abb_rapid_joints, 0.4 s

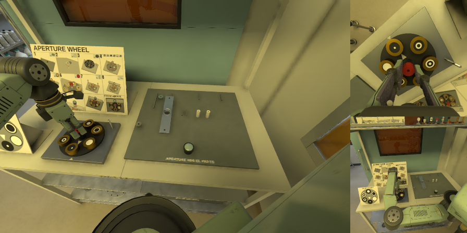R joints -69 98 78 104 79 99 34, 693 136 876, 0 0 -100, 94 34 1, 27. Torso joints 581. Base. Camera 226 -38 1309, 59 -32 -74, -48 -88 0
MoveAbsJ [-68.8,98.3,78.4,103.6,79.4,99.0,33.6], vmax, fine, tool0;
g_MoveTo 27.1;
Set_torso [580.8];
Set_base [0.0,0.0,0.0];

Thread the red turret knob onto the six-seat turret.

MoveAbsJ [-68.6,98.0,78.5,103.9,79.5,99.3,83.8], vmax, fine, tool0;
g_MoveTo 17.8;
